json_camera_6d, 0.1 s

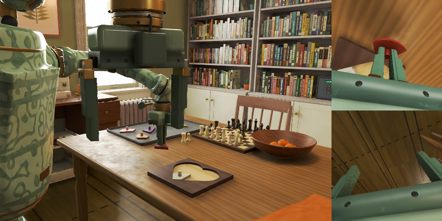R -36 18 373, -1 98 19, 86 -9 50, 110. L -16 117 1092, -1 98 19, 55 -15 82, 10. Base. Camera 420, 1 -98 -20
{"right": {"position": [-0.036, 0.018, 0.373], "rotation": [-0.509, -0.168, 0.844, 0.861, -0.089, 0.501], "gripper": 0.110}, "left": {"position": [-0.016, 0.117, 1.092], "rotation": [-0.838, -0.114, 0.534, 0.546, -0.155, 0.823], "gripper": 0.010}, "base": [0.000, 0.000, 0.000]}

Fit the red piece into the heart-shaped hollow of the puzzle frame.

{"right": {"position": [-0.036, 0.018, 0.373], "rotation": [-0.509, -0.169, 0.844, 0.861, -0.090, 0.501], "gripper": 0.110}, "left": {"position": [0.003, 0.118, 1.083], "rotation": [-0.738, -0.135, 0.661, 0.675, -0.136, 0.726], "gripper": 0.000}, "base": [0.000, 0.000, 0.000]}
